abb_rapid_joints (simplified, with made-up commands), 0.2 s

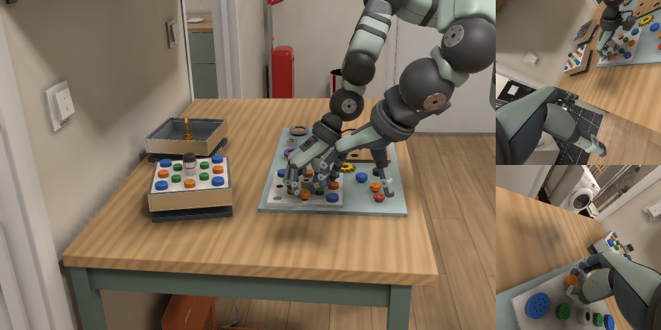R joints 108 -5 54 89 41 16 -19, 518 83 39, 0 0 -100, 92 40 0, 17, tips 13 25 104, 20 55 105, 5 55 105, -8 36 47. L joints 143 0 -59 124 -68 -7 -49, 415 340 182, 1 0 -100, -90 44 -1, 81, tips 13 10 103, 18 -89 104, 3 -89 105, -11 -90 102. Torso joints 734. Base. Camera 439 1123 563, 17 -90 -40, -98 -16 -5
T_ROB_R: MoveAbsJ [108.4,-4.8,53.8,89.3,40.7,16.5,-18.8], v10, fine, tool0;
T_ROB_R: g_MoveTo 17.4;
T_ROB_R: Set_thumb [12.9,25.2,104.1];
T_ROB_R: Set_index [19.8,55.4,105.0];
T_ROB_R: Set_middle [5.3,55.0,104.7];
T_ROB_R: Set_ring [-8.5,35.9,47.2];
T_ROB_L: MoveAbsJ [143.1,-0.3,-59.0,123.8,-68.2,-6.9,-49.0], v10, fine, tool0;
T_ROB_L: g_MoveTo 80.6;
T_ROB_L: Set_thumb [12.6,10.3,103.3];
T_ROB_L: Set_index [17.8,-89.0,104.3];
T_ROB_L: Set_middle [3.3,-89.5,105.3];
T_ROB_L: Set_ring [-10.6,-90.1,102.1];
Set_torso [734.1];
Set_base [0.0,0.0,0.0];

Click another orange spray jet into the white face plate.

T_ROB_R: MoveAbsJ [107.9,-4.9,53.4,89.1,40.3,16.9,-19.0], v30, fine, tool0;
T_ROB_R: g_MoveTo 2.8;
T_ROB_R: Set_thumb [13.8,36.5,100.8];
T_ROB_R: Set_index [18.8,48.6,103.2];
T_ROB_R: Set_middle [5.2,49.4,102.8];
T_ROB_R: Set_ring [-8.4,36.0,47.2];
Set_base [0.0,0.1,0.0];
